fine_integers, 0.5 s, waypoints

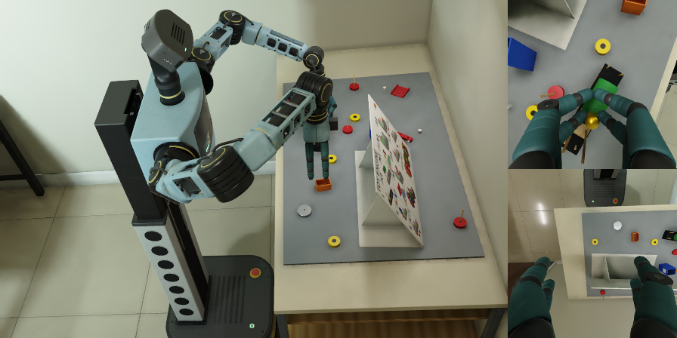R 433 -130 1202, 0 0 -100, 0 100 0, 112, tips 19 -66 131, 19 66 131, -19 66 131, -19 -66 131. L 453 372 891, 11 -32 -94, -94 -35 1, 0, tips 19 9 128, 19 -6 127, -19 -15 130, -19 15 130. Base. Camera 450 -1116 2213, -13 68 -72, 99 6 -13
43278,-13031,120220,-3,-31400,11,11170,1858,-6586,13115,1857,6571,13121,-1857,6571,13121,-1857,-6570,13121,45348,37248,89060,23912,-16544,4165,0,1857,888,12826,1857,-607,12735,-1857,-1494,12970,-1857,1487,12990,0,0,0

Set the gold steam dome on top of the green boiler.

43307,-12986,120220,-4,-31397,-2,11170,1858,-6583,13117,1857,6567,13123,-1857,6567,13123,-1857,-6567,13123,45316,37373,89405,23895,-16532,4166,58,1857,833,12804,1857,-558,12725,-1857,-548,12600,-1857,449,12579,-2,0,3
